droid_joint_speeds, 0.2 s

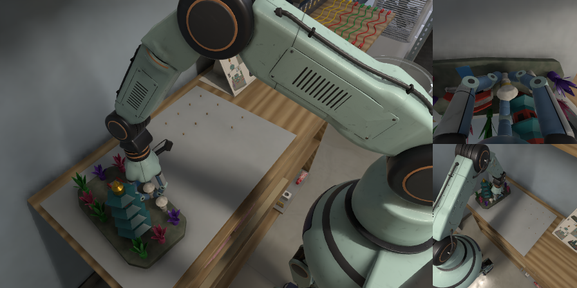R joints -18 54 90 7 37 -134, 492 192 815, -10 7 -99, -82 55 13, 12, tips 0 -14 146, 12 8 146, -12 6 146. Torso joints 322. Base. Camera 77 422 1516, 41 -52 -75, -79 -61 0

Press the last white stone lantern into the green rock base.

[0.00, 0.06, -0.04, 0.00, -0.02, -0.01, 1.00, 0.000, 0.000, 0.000, 0.000, 0.000, 0.000, 0.000, 0.000, 0.000, 0.000, 0.000, 0.000, 0.00]
